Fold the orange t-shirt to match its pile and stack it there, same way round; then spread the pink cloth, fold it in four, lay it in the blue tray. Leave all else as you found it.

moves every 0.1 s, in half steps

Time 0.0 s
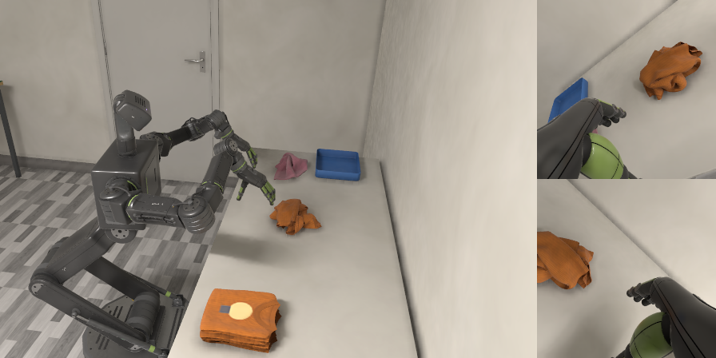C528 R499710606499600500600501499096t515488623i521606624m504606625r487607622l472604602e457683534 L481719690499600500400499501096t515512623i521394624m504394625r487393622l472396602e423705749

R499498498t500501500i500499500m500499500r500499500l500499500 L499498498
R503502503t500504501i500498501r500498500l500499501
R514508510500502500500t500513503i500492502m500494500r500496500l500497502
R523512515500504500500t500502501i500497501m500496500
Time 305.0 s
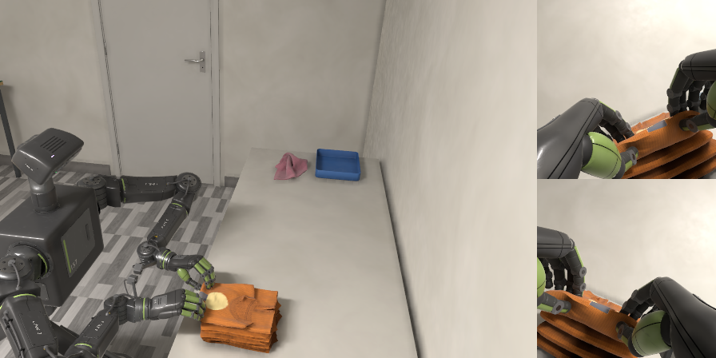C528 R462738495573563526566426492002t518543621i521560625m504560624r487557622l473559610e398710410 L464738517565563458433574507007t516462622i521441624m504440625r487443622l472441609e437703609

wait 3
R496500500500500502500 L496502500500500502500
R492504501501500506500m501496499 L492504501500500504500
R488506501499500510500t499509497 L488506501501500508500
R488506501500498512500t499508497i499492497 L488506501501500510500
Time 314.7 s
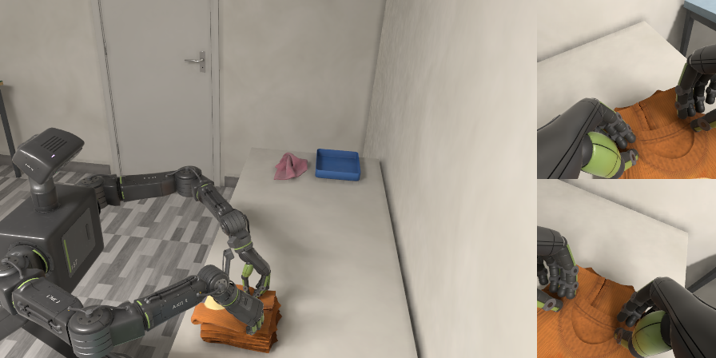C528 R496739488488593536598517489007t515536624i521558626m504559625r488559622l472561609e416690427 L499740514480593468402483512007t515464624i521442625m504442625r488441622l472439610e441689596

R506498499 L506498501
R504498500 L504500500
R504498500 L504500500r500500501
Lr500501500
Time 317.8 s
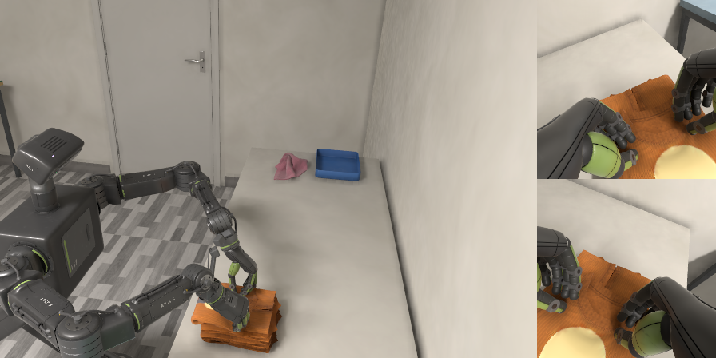C528 R487739491488592536598517489007t515536624i521558626m504558625r488559621l472561609e412689422 L489739515480593468402483511007t515464624i521442625m504442625r488442621l472439610e440687602

Rm499501500
hold
R498500500
R498502500m500501501 Lr499498501
L496502499
R498502502 L496504499
Rm500502501
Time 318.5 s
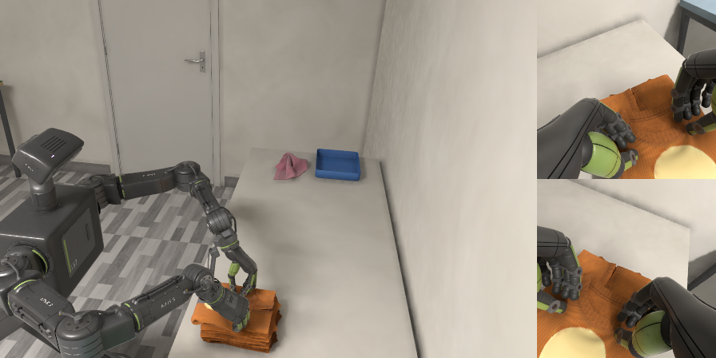C528 R487740491488592536598517489007t515536624i521558626m504558625r488558621l472561609e412690422 L489739515480593468402483511007t515464624i521442625m504442625r487441621l472439610e440687602

hold
Lr500498501
hold
R496504502r499501501
hold
R498502500
Rm500503501r500502500
hold
Lr500498502
Rm500503502r500502501 Lm499499500
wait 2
Lm500499500r499497501
hold
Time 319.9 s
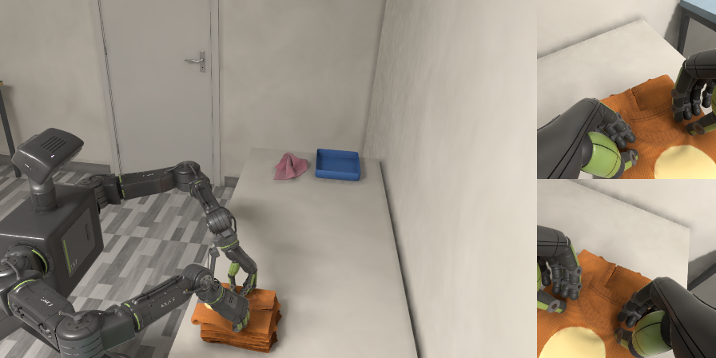C528 R487740491488592536598517489007t515536624i521558626m504558625r488559621l472561609e412690422 L489739515481593468402483511008t515464624i521442625m503441625r488442622l472439610e440687602

R500502502 L500504500
R504502501 L504506500
R506504499 L506504499
R508504499r500502502 L508504499m501500501
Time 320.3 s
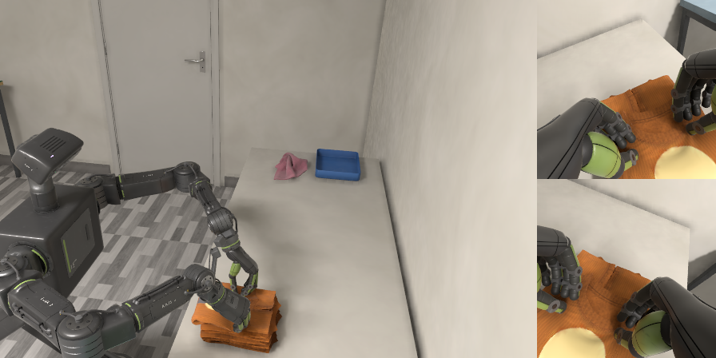C528 R487740490488592536598517489006t515536624i521558626m504557625r488558621l472561609e413690423 L490739514480593468402483511008t515464624i521442625m504442625r487443621l472439610e440688601

R508502501m500505502 L508504499r500495501
R508504501r499503502 L508504499r500494502
R508504501r499504501 L508504499m500498501r500493502
R510504499m499506502 L510504499
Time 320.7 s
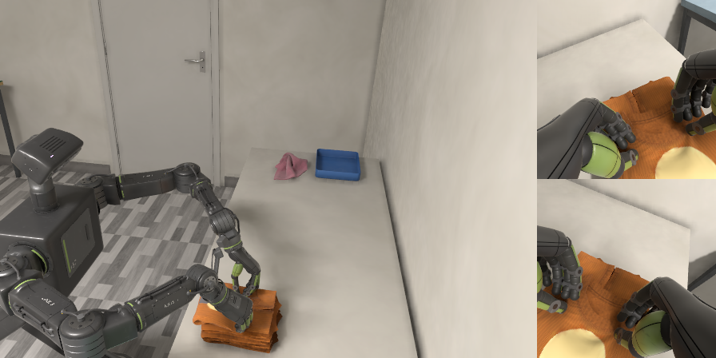C528 R489740490488592536598517489006t515536624i521558626m504557625r488557621l472561609e413690424 L492739514480593468402483511007t515464624i521442625m504443625r488443621l472439610e440688600

R510504499r499506502 L510506499r499493502
R508504499m499506502 L508506499m500497501r499493503
R508504499 L508506501r499493503
R508504499m500506503r499505502 L508506501r499492503
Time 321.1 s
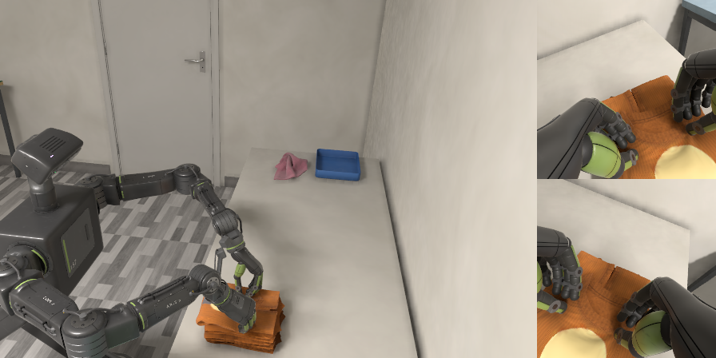C528 R491740490488592536598517489007t515536624i521558626m504558625r487558622l472561609e414690425 L494739514480593468402483511007t515464624i521442625m504442625r488443621l472439610e441689599

R508504499r500505501 L508506501m499497501
R508506499r500506501 L508506501
R508506499m500506502 L508506501r498492503
R508504499 L508506501r498492503
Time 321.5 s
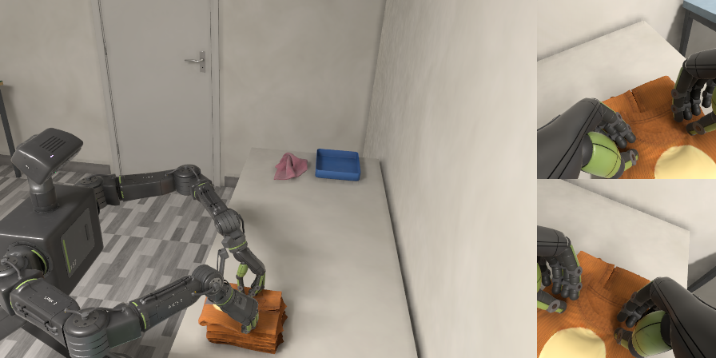C528 R493740490488592536598517489007t515536624i521558626m504558625r488559621l472561609e415691426 L496739514480593468402483511008t515464624i521442625m504441625r488442621l472439610e441689598

R506506499 L506508501r498492503
Rr499504502
R502504500r499504502 Lr499491503
Rm499506503 Lr499490503
Rr499504502 Lm500498502
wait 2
Lr499489504
hold
Rm500506503 Lm500497501
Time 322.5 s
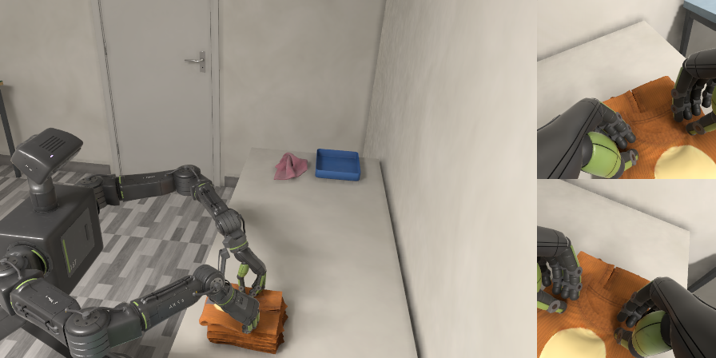C528 R493740490488592536598517489007t515536624i521558626m504559625r488559622l472561609e415691426 L496739514481593468402483511008t515464624i521442625m504442626r487441621l472439610e441689598

hold
hold
hold
Lr498489503
hold
hold
Rm500507502r500504502
hold
Rr500504501
Lm500498500
hold
hold
hold
Rm499506503
Lr499488504
hold
Rr499503502
Lm500499501
hold
hold
Rr499504501
Rm500505502 Lm500499501r498488503
hold
hold
hold
Rr500504501
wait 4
Lr498489504
R498506500 L498506502
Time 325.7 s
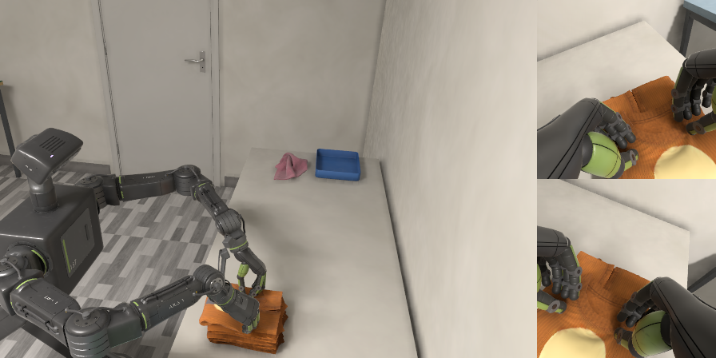C528 R493740490488592536598517489007t515536624i521558626m504558625r488559621l472561609e415691426 L496739514481593468402483511008t515464624i521442625m504442626r487441622l472439610e441689597

R494506501 L494506503
R492504501 L492508503
R490504501 L492508503m500499500
R490506501r499502501 L490506503
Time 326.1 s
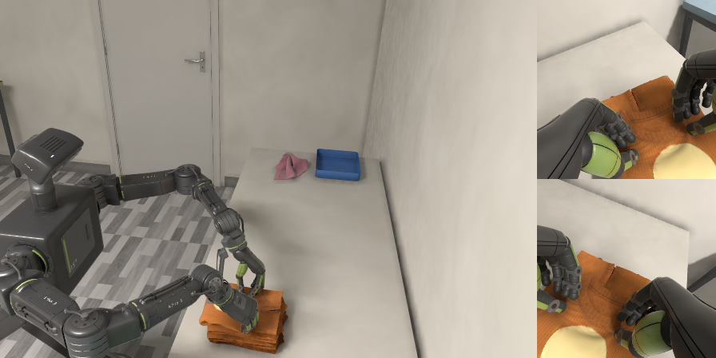C528 R492740490489593536598516489009t515536624i521558626m504561626r487562622l472561609e415691425 L495739514481593468402484511008t515464624i521442625m504440626r487438623l472439610e441689598

R490506501 L490506503r499492502
R488506501m499501501r499500500 L491508505m500501499
R486506502r500499500 L489508505r499496501
R486504502m500499500r500498500 L488506503r499498501
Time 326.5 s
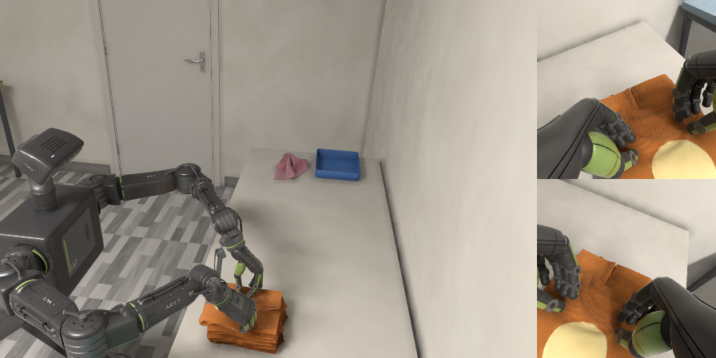C528 R491739490489593536598516489009t515536624i521558626m503562627r487561622l472561609e414691424 L494739514481593468402484511008t515464624i521442625m504441625r487434623l472439610e441688600

R488504501m500498500 L488506503m500501500r499500501
R488504503m500497500r501498500 L488506503r500503500
R488504503r501498499 L488506503r500504500
R488502501m500497499 L486506504r500505499
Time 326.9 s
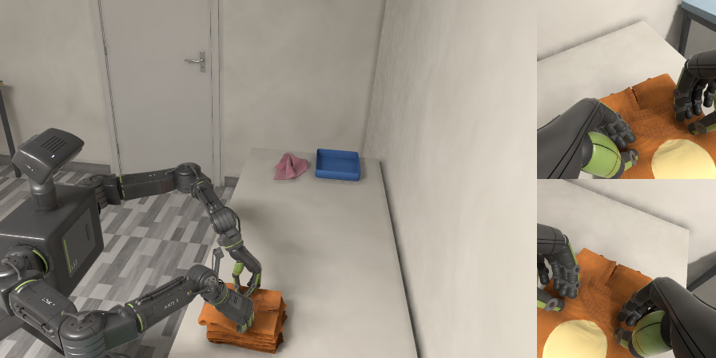C528 R490740490489592536598517489008t515536624i521558626m504560626r488559622l472561609e413690423 L493739515481593468402484511008t515464624i521442625m504442625r487436623l472439610e440688601

R488502501 L486504502r500505499
R488502501 L488504501r500504499
R488502503m500499500 L490504501r500504499
hold
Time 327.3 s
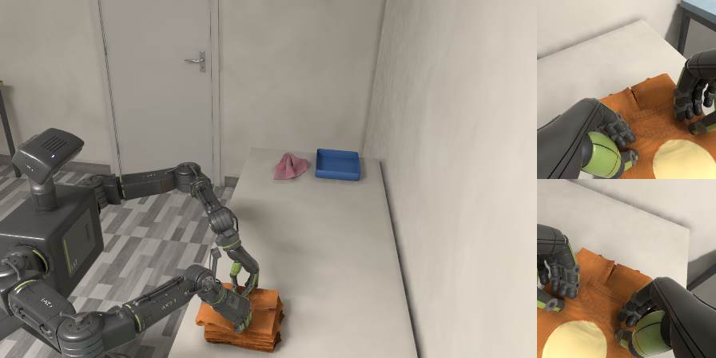C528 R488740490488592536598517489007t515536624i521558626m504558625r488558621l472561609e413691422 L491739515481593468402483511007t515464624i521442625m504442625r487441622l472439610e440688602

Lr500502499
hold
Rr499500500
hold
R496498500r499501501 L496498502
R496486500r500501501 L497488504m500499500
R496472499m501500500 L499476506
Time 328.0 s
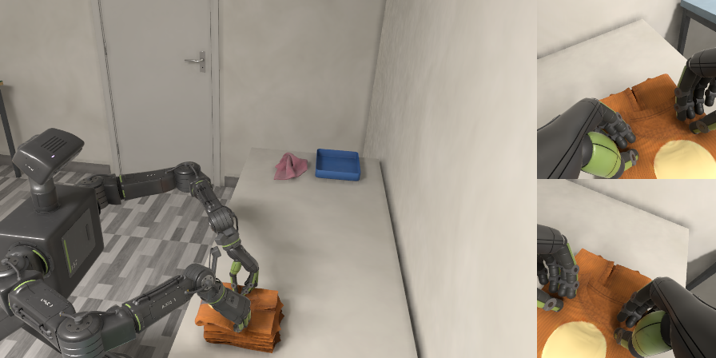C528 R487738490488592536598517489007t515536624i521558626m504558625r487559622l472561609e412690422 L490738515480593468402483511008t515464624i521442625m504442625r487442621l472439610e440688602

R496462499 L501466508
R494460501m500501500 L503462510500502500500i500499500r500502500l500503500
R493464505496500500500r500500499 L503462512501512494500t501495499i500502500m500501500r500504500l500505500
R491466507492498501500 L504464514502522486500t500501500i500499500m500499500r500501500l500501500
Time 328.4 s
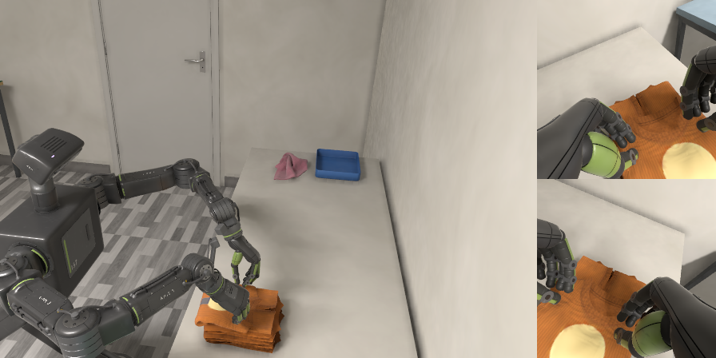C528 R486731490488593534598517488007t515536624i521558626m504559625r487559622l472561609e412687422 L492730517481593470402486517005t515462624i521443625m504442625r487445621l472443610e439685603

R490470513492498501500 L506466517504526481500t501495499i500502500m500501500r500502500l501502500
R488476516492498501500 L508468519504524481500t500502500i500499500m500499500r500498500l500498500
R486484516492498501500 L508472517502522484500t500496499i500503500m500502500
R488488516494498501500 L506478515502518488500t501490497i500506498m500503499
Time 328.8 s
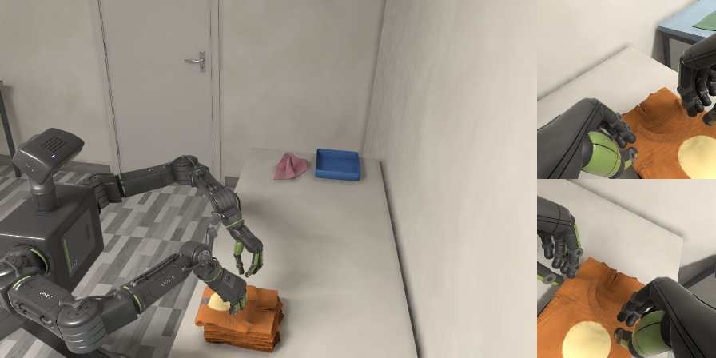C528 R484726493486595529598517489008t515536624i521558626m504559625r487559621l472561609e413683425 L494724522489596475406498534003t515461623i521444625m504442625r487443621l472441610e437684608

R493492509496500500500 L501488510503510494500t502484494i500509497m500505498
R496496502 Lt500505502i500498501m500499501
Lm500499501
hold
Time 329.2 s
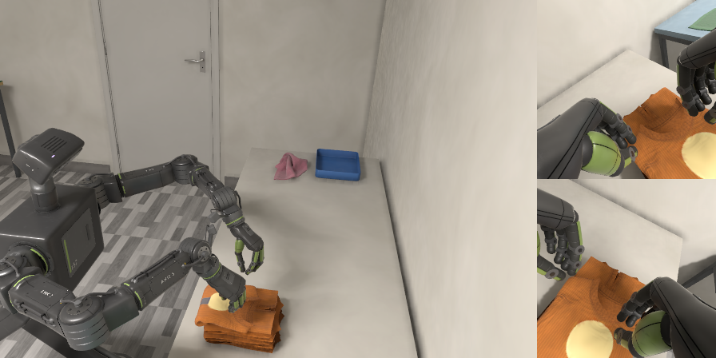C528 R484726494486595528598517489008t515536624i521558626m504559625r487559621l472561609e414682426 L494723522489597476407499537002t515460624i521444625m504443625r487443621l472441610e437684609

hold
hold
R496498500
R492498501 B502500500
R488498501 B504500500
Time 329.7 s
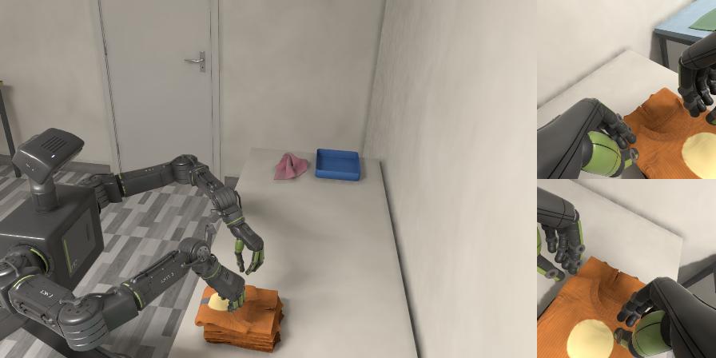C528 R483726494486595528598517489008t515536624i521558626m504559625r487559621l472561609e414682425 L494723522490597476407499536005t515463625i521444626m504443625r487443621l472441610e437684609

R486498502e496490497 B507500500
R482500502e493492493 B509500500
R478498503 B511500500
R472498503 B512500500
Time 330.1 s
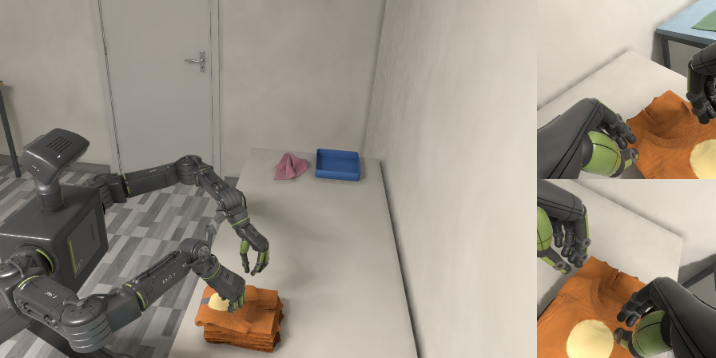C528 R483726494486595528598517489008t515536624i521558626m504559625r487559621l472561609e416681423 L499723522489597476407499536005t515463625i521444626m504443625r487443621l472441610e441684608

R470496504 B514500500
R468498506 B515500500
R468498506 L500498500 B515500500
R468498504 B515500500
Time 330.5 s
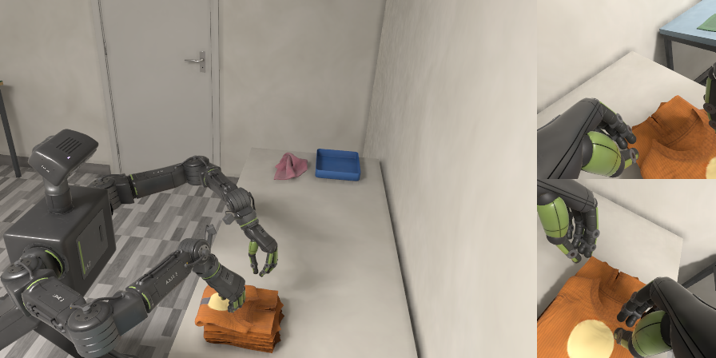C528 R483726494486595528598517488008t515536624i521558626m504559625r487559621l472561609e420681420 L506724521489597476407499536005t515463625i521444626m504443625r487443621l472441610e447684607

R466498504 B515500500
R466498504 B515500500
R470498504 B514500500
R474498503 B512500500
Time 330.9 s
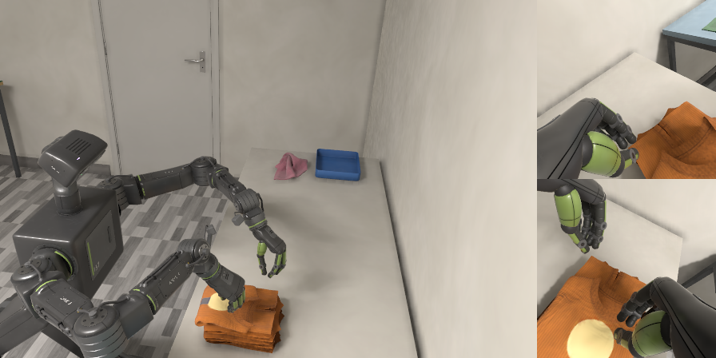C528 R483726494486595528598517488008t515536624i521558626m504559625r487559621l472561609e425680417 L512724520489597476407499536005t515463625i521444626m504443625r487443621l472441610e454684607

R476498505 B511499500
R478496505 B509499500
R484498502 B507500500
R488498499 B505501500
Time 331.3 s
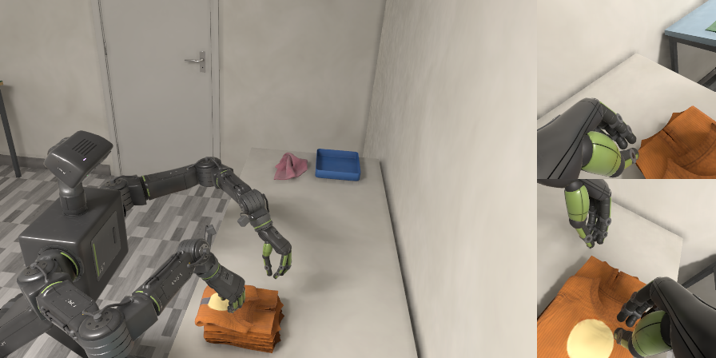C528 R483726494486595528598517489008t515536624i521558626m504559625r487559621l472561609e428680415 L515723519489597476407499536005t515463625i521444626m504443625r487443621l472441610e458684606

R492498501
hold
hold
R496498500
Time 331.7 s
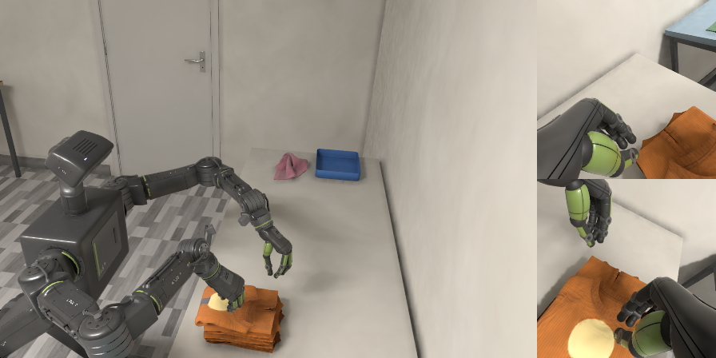C528 R483726494486595528598517489008t515536624i521558626m504559625r487559621l472561609e428680415 L516723520489597476407499536005t515463625i521444626m504443625r487443621l472441610e459684606

hold
hold
hold
hold
L502498500500506498500
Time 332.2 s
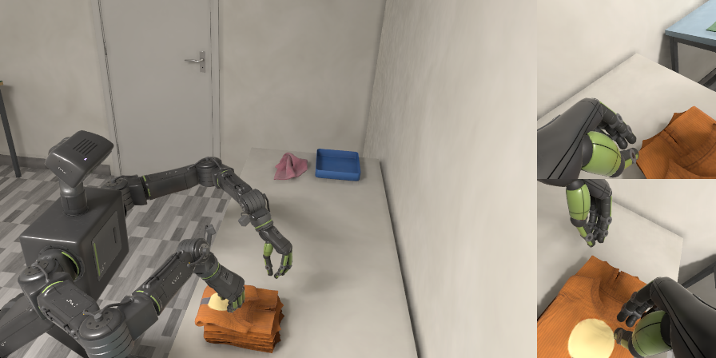C528 R483726494486595528598517489008t515536624i521558626m504559625r487559621l472561609e428680415 L516724520489597476407499536005t515463625i521444626m504443625r487443621l472441610e459684606

L508498499501512494500
R498496502498500500500 L512498497501516494500
L511496495501518494500
R498496502498500500500 L513498492501518492500
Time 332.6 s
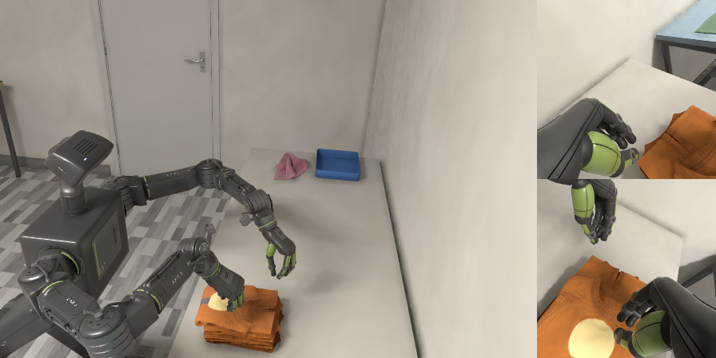C528 R483726494486595527598518488008t515536624i521558626m504559625r487559621l472561609e429680416 L518723519491597478412502547005t515463625i521444626m504443625r487443621l472441610e459686605

L513500492503518492500
R497498504 L513500490503520492500
R497498504498498500500 L513498488501522490500
R499498506 L512500486501522490500
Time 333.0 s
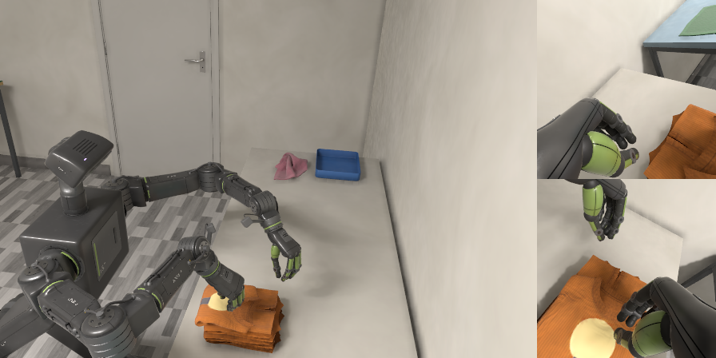C528 R482726495486595526598518488008t515536624i521558626m504559625r487559621l472561609e429679416 L522724517494598481419506558005t515463625i521444626m504443625r487443621l472441610e460688602

R499496506498500498500 L512502486503522490500
R497498506 L512500484503522490500
R497498506498500500500 L512500482501524490500
R497498506496500500500 L512502482501524490500
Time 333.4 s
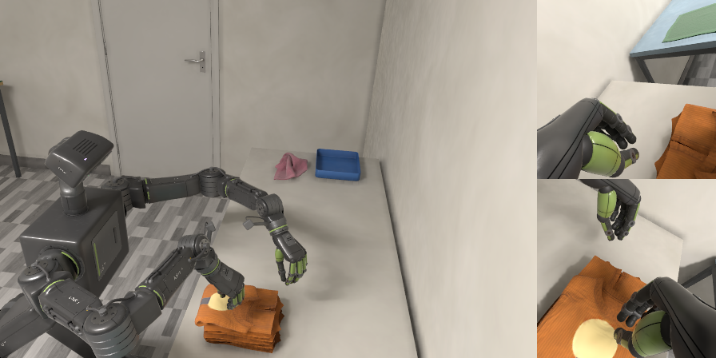C528 R482726496486596524598517489008t515536624i521558626m504559625r487559621l472561609e430679418 L525724513498599483433512573005t515463625i521444626m504443625r487443621l472441610e462690597

R497498508 L512504480503524490500
R495498511498500500500 L511506478501524490500
R495498511496498500500 L511510476501526490500
R496498515494498501500 L510516470499526490500
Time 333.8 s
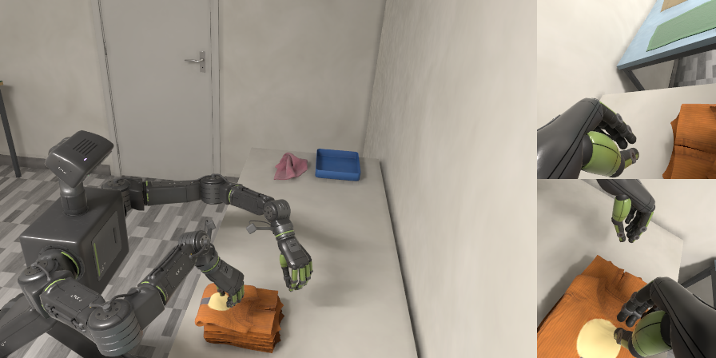C528 R482726497486596522598517488008t515536624i521558626m504559625r487559621l472561609e432678420 L528726509502599484447515583005t515463625i521444626m504443625r487443621l472441610e464694590

R494500519494500501500 L510524465497524492500
R494502519494500501500 L510530467497524492500
R494504517494498501500 L506534471497524490500
R496504515 L502534482497518492500
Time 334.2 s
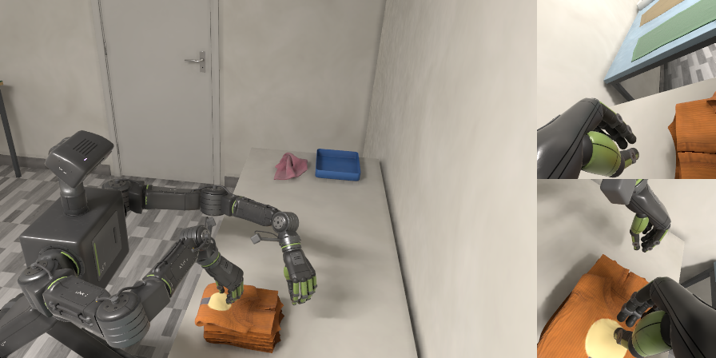C528 R481726501485597517598517489008t515536624i521558626m504559625r487559621l472561609e435677424 L531733501505598481467520592005t515463625i521443626m504443625r487443621l472441610e465699579

R497502510498500500500 L499534490500512496500
R497502508498500500500 L500532496500506498500
R499504506 L498532498e499512494
R499504506 L498534500
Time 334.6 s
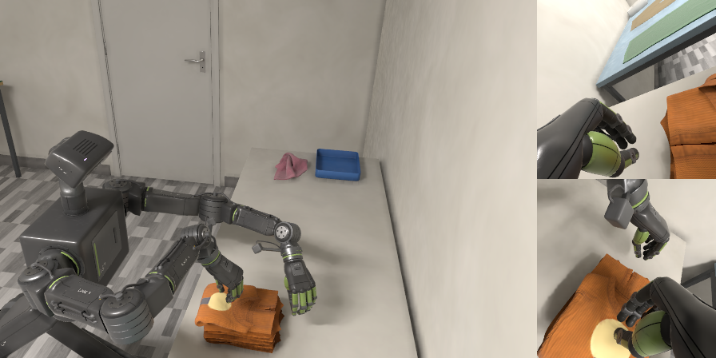C528 R481728503484597516598518489008t515536624i521558626m504559625r487559621l472561609e436677426 L531741499506598480473521594005t515463625i521443626m504443625r487443621l472441610e464703576

R499502506 L498534500
R499502504 L498532500
R498504502 L498530500
R498504502 L496530499
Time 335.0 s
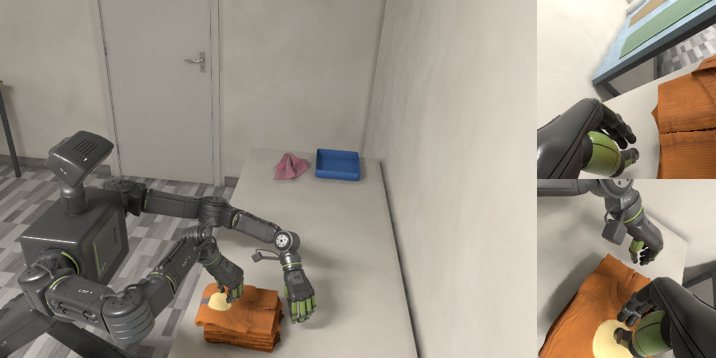C528 R481729504484597516598518489008t515536624i521558626m504559625r487559621l472561609e436677427 L532749499506598480472521594005t515463625i521443626m504443625r487443621l472441610e464707576

R498502502 L498524498
L498514500
hold
R496498500
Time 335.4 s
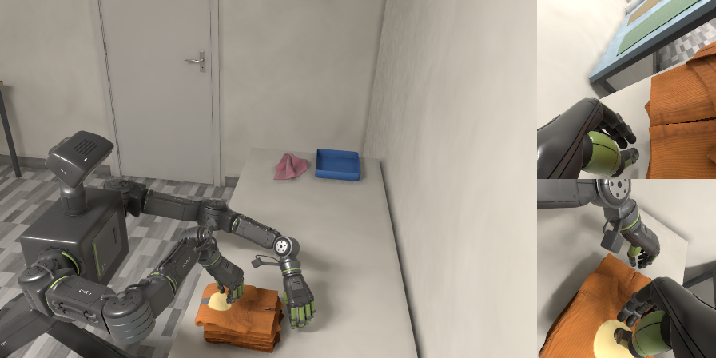C528 R481729504484597516598518489008t515536624i521558626m504559625r487559621l472561609e437678427 L531753499506598480472521594005t515463625i521443626m504443625r487443621l472441610e463709575

hold
R498498500
hold
R498500500 L496498502
R498504500 L492498503
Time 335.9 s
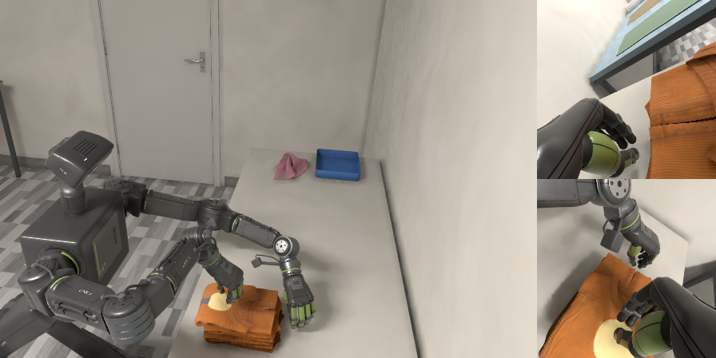C528 R481729504484597516598518489008t515536624i521558626m504559625r487559621l472561609e437678427 L531753499506598480472521594005t515463625i521443626m504443625r487443621l472441610e463709575

R498506500 L488498501
R498508500 L486496502
R498508500 L486496504
R498508500 L486498502
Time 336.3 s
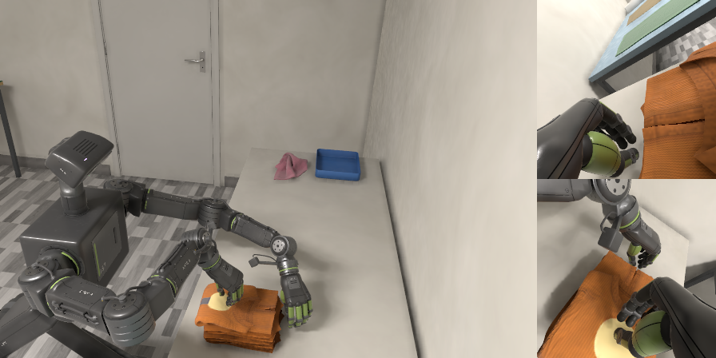C528 R481731504484597516598518489008t515536624i521558626m504559625r487559621l472561609e437679426 L529752499506598480472521594005t515463625i521443626m504443625r487443621l472441610e463710579

R500508500 L486498502
R500510500 L486498502
R498510500 L486498502
R498510500 L486498502
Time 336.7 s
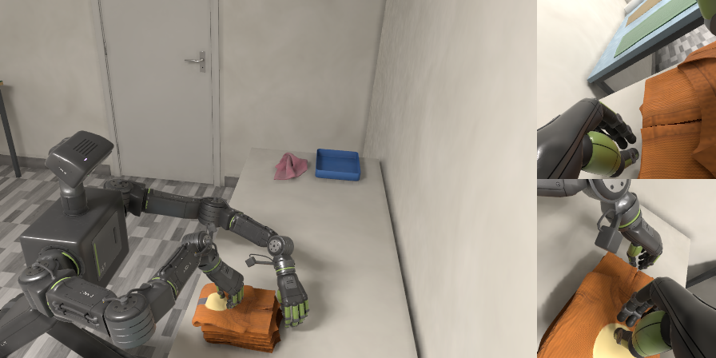C528 R481734504484597516598518489008t515536624i521558626m504559625r487559621l472561609e437680426 L527752499506598480472521594005t515463625i521443626m504443625r487443621l472441610e463710582

R498508500 L486498502
R498508500e500498500 L486498502t499500500
R498508500 L486498502
R498508502 L488498501
